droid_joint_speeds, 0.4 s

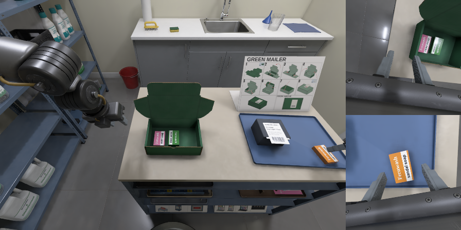R joints 97 83 -117 76 -53 10 -101, 443 -700 963, 31 4 -95, 12 -99 0, 74. L joints 115 35 -114 133 -64 -12 5, 478 199 1092, 34 -13 -93, -1 -99 14, 40. Torso joints 828. Base. Head 0 48. Camera 129 0 1522, 67 0 -74, 0 -100 0

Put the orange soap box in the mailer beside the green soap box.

[-0.20, -0.07, -0.05, -0.02, 0.25, 0.02, 0.09, 0.40, 0.00, 0.00, 0.00, 0.00, 0.00, 0.00, 0.00, 0.64, 0.000, 0.000, 0.000, 0.000, 0.00, 0.00]
